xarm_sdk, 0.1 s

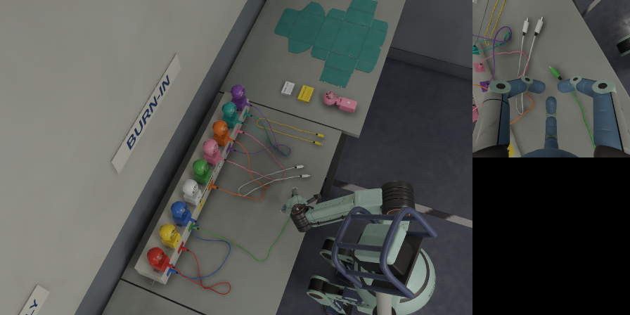R 369 -58 64, 29 -55 -78, -31 72 -62, 23, tips 0 -19 133, 17 10 133, -17 10 133. Base. Camera 211 709 1868, 22 -42 -88, -92 -40 -4
arm.set_servo_cartesian([368.9, -57.5, 63.9, -141.7, 2.1, -155.0])
arm.set_gripper_position(137)
arm.move_thumb(0.0, -19.0, 132.5)
arm.move_index(17.5, 9.6, 133.1)
arm.move_middle(-16.9, 9.6, 132.8)
base.move(0.0, 0.0, 0.0)

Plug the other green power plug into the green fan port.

arm.set_servo_cartesian([373.9, -67.0, 36.8, -142.4, 0.4, -162.5])
arm.set_gripper_position(139)
arm.move_thumb(0.0, -19.0, 132.6)
arm.move_index(17.2, 10.3, 132.8)
arm.move_middle(-16.9, 9.5, 132.9)
base.move(0.2, 0.0, 0.0)
